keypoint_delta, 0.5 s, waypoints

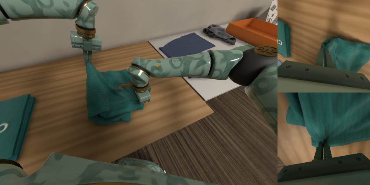R 6 426 248, 0 100 0, -39 0 92, 5. L -252 292 400, -31 94 -14, 86 34 37, 6. Base. Head 9 54. Camera 447, 0 81 58, 100 0 0

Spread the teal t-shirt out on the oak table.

R505447503497499504501500495 L495492498500499501507503504 B500500500
